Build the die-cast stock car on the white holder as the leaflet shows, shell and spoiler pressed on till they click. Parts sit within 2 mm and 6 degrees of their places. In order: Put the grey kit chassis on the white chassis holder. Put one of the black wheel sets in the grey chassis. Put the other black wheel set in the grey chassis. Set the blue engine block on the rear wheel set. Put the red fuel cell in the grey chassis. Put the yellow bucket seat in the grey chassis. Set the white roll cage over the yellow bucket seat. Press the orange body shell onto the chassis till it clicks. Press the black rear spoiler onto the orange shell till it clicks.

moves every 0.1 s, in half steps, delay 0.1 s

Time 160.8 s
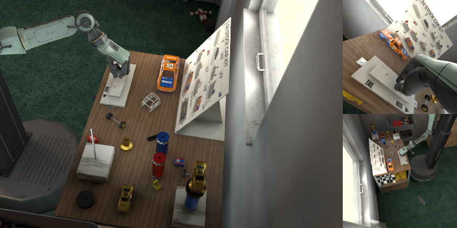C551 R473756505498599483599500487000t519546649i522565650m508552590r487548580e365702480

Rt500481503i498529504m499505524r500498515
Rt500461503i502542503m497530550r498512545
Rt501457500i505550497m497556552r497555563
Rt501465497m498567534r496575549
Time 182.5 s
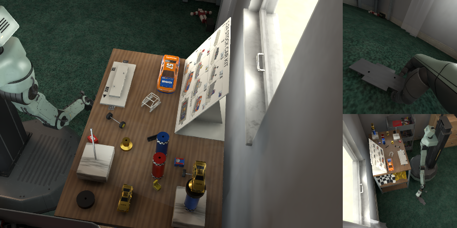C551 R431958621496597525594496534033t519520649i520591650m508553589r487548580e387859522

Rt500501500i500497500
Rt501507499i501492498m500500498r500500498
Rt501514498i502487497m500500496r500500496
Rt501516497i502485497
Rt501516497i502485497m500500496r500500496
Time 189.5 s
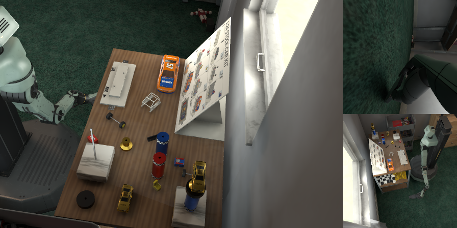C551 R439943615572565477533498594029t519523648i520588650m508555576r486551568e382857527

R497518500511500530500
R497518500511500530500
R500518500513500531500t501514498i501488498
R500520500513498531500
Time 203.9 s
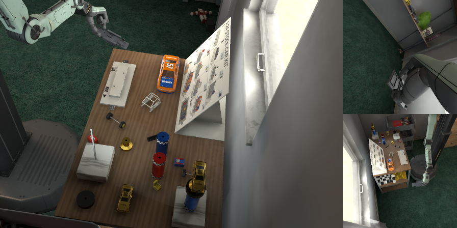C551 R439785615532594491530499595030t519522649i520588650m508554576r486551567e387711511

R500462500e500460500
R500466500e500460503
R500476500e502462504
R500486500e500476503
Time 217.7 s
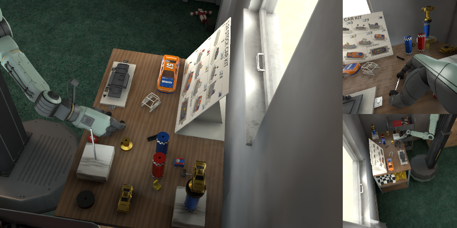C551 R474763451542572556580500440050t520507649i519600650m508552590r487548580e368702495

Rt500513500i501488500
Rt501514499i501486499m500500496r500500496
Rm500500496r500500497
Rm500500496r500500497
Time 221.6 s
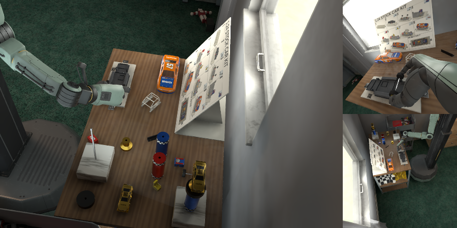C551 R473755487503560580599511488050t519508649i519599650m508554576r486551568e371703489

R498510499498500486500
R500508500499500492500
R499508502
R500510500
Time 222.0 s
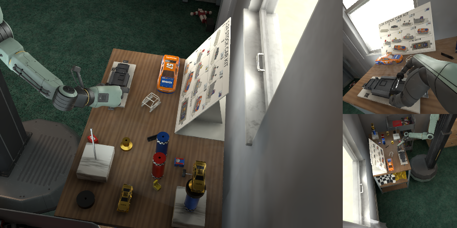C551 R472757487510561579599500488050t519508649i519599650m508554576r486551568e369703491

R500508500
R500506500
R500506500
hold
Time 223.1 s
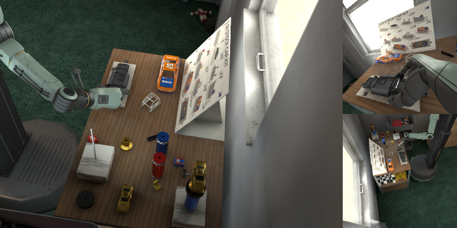C551 R472760487510561579599500488050t520508649i520599650m508554576r486551568e370703490

hold
Rt500499500i500501500
Ri500501500
Rt500495500i500505500m500500501r500500501
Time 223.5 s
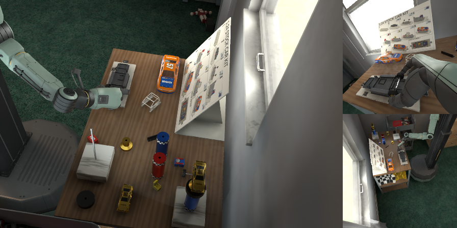C551 R472760487510561579599500488053t520506649i519601650m508554576r486551568e370703490

Ri500508500m500499506r500498505
Rt500497500i500506500m500499507r500499506
Rt500501500m500500507r500499506
Rm500500507r500499507
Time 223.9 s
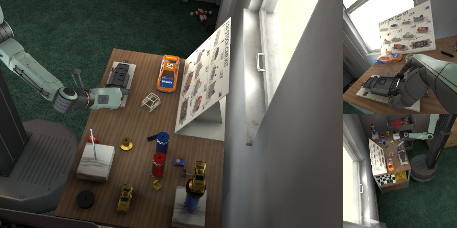C551 R472760487510561579599500488060t520502649i519608650m508553582r486550573e370703490

Rt500502500m500499506
Rm500499505r500499504
hold
Rr500500501
R501488498t500497500i500504500
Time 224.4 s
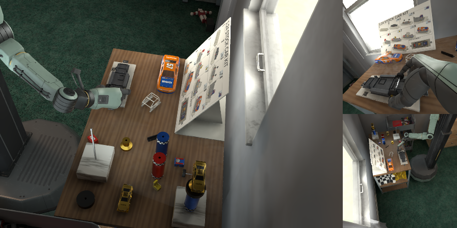C551 R472760487510561579599500488058t520504649i519608650m508553589r487549579e370703490

R502464497t500494500i500506500
R513446485
R530436465494500501500t500497500
R545432446489500502500
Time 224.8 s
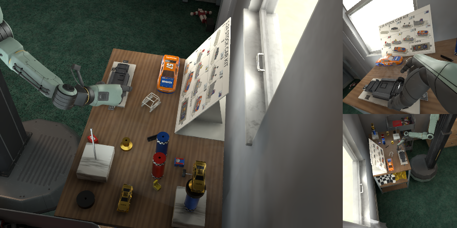C551 R473753485510561579599500488065t519499649i519613650m508553589r487549579e370703490

R555434436484500501500
R560440432479500502500
R562444429473500503500
R563450427471500504500
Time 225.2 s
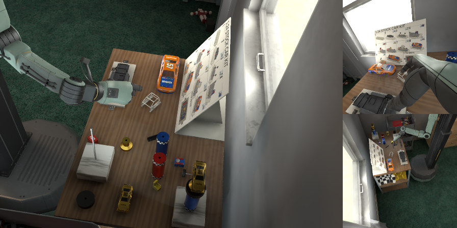C551 R485739472509570571599500487066t519498649i519614650m508553589r487549579e380703483

R564458426471500504500
R567466425469502503500
R568472423466502503500
R568478423465500505500
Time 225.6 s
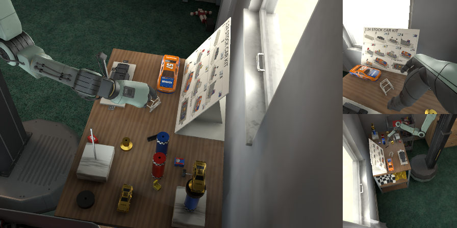C551 R499730454507584554599500487066t519498649i519614650m508553589r487549579e395701472

R568482423465500505500
R568490423466502503500
R570496422466502503500
R570504422465500505500
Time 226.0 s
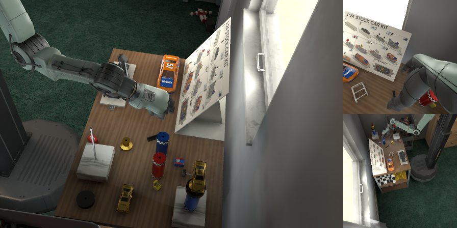C551 R514727436504595531599500487066t519498649i519614650m508553589r487549579e411695463

R571510423463500504500
R570518425466502503500
R567524425467502501500
R562532429470500501500
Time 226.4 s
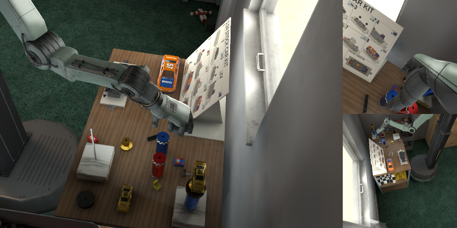C551 R529729418500600506599501486066t519498649i519614650m508553589r487549579e426686456

R554536437474500502500
R548538446480500501500
R539536454486500500500
R532534461488500499500
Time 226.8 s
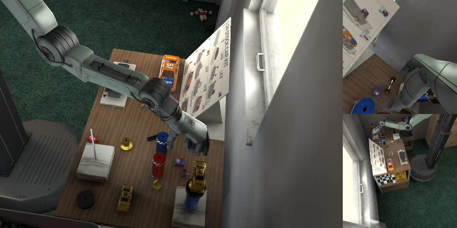C551 R542736402497599488599501486066t519498649i519614650m508553589r487549579e438676451

R523532470
R517528480
R507518490
hold
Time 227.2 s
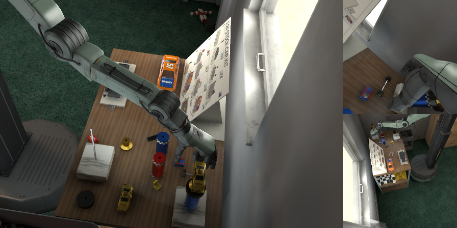C551 R548742395497599484599501486066t519498649i519614650m508553589r487549579e446666446

hold
hold
R500502500
R500512500e500512503
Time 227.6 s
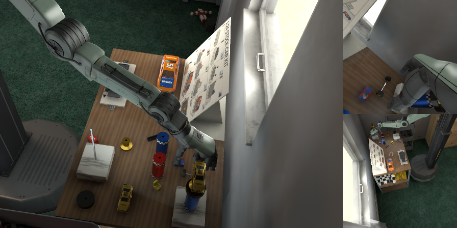C551 R548743395498599483599500486066t519498649i519614650m508553589r487549579e446665445

R500528500e499530502
R500542500e499542502
R500542500e499544502
R500532500e499536502
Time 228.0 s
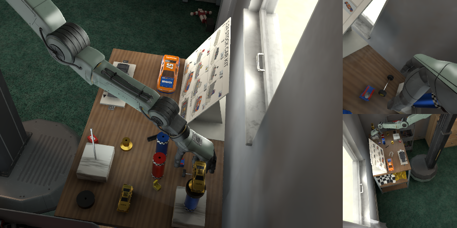C551 R548749395498599483599500486066t519498649i519614650m508553589r487549579e446671445

R500516500e500520503
R500504500
hold
hold
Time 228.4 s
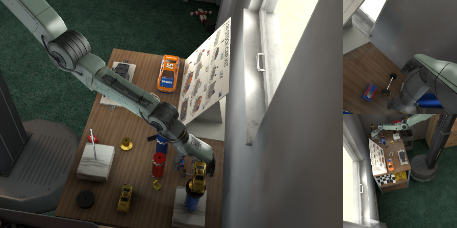C551 R548753395498599483599500486066t519498649i519614650m508553589r487549579e446676445

hold
R503516507t500503500i500498500
R505530511497502500500
R503534510t500507501i500494501m500500499r500500499
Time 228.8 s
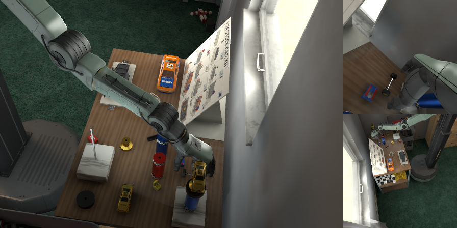C551 R548754395498599483599500486065t519499649i519613650m508553589r487549579e446675445

R503530507500500500500t500502500i500498500m500500501r500500501
R502526504t500503500i500497500m500499500r500499500
R502518501t500507500i500494500m500500497r500500498
R499510502t500499500i500501500m499500500r500499500
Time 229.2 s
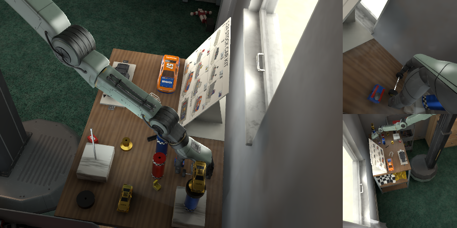C551 R549761397497598483599500486059t520503649i519609650m508552590r487549580e450670444

Rm500500501r500500501
Rm500500502
hold
hold
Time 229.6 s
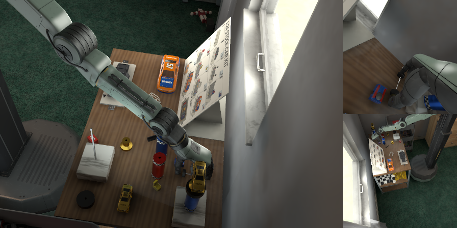C551 R548763397497598483599500486059t520503649i519610650m508552589r487548580e451668444

Rt500501500
R501500498t500504500i500497500
hold
Rt500504500
Rt500504500i500497500
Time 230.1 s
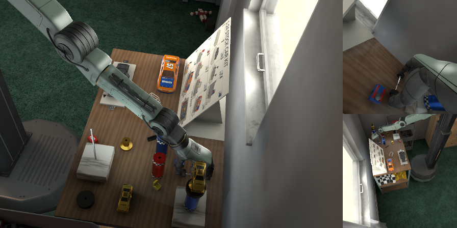C551 R549763397497598483599500486054t520507649i519607650m508552589r487548580e452666443

Ri500497500
Rt500503500
Rt500503500i500497500
Rt500504500i500497500
Rt500499500i500502500
Rt500503500i500497500m500500499r500500499
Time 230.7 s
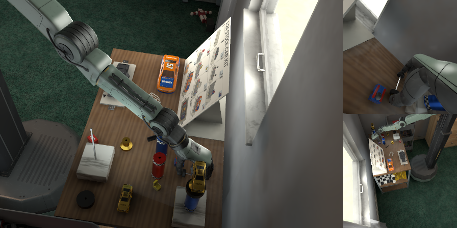C551 R549763397497598483599500486049t520510649i519604650m508552589r487548580e452666443

Rt500508500i501492500m500500496r500500497
Rt500513500i501487500r500500496
Rt500512499m500500496
Rt501513499i501487500m500500496r500500496
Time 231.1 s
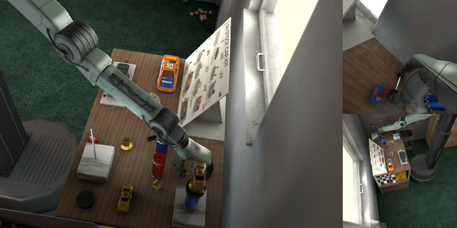C551 R549763397497598483599500486048t520511649i520603650m508552586r487548577e452666443

Rm500500496
Rm500500496r500500497
Rm500500496r500501497
hold
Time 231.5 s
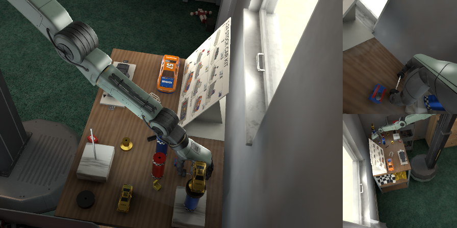C551 R549763397497598483599500486047t520512649i520603650m508552582r487548573e452666443

Rt500512499m500500497r500501497
R500498500m500501497r500501497
R502488501
R498478503
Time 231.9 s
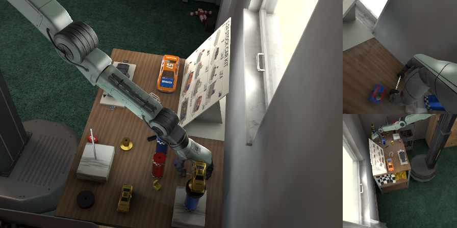C551 R549762397497598483599500486047t520512649i520603650m508553578r486550570e452667443

R497474505m500501499r500502498
R494470508
R492460514
R489458519
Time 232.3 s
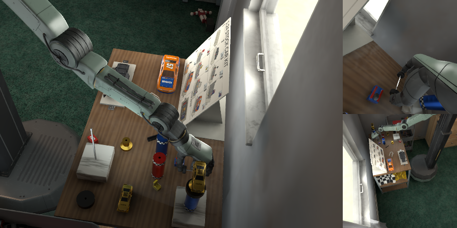C551 R548757398498598483599500486048t520512649i520603650m508554576r486552567e446676447

R489456519
R484450526
R479442534
R474438540
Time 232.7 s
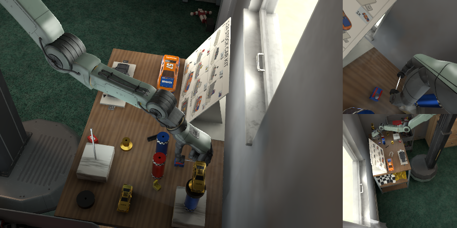C551 R545747403498598482599500486048t520512649i520603650m508554576r486552567e440685452

R470434550
R467434557
R461436566
R456440574
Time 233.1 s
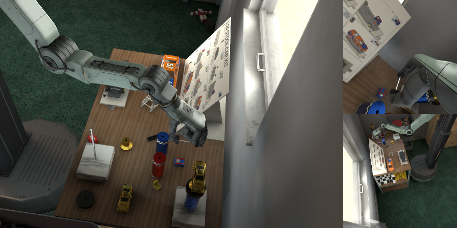C551 R539732413498598482599499486048t520512649i520603650m508554576r486552567e433693459

R451446580
R451452583
R449462586500498503500
R448468588
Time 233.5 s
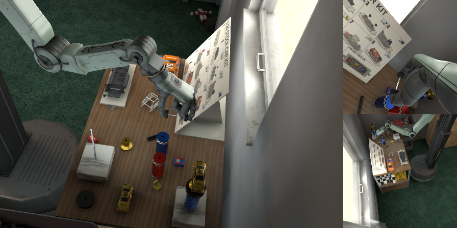C551 R528720431499598482599499486048t520512649i520603650m508554576r486552567e425699467

R447474590
R446480591
R446488594
R446494594
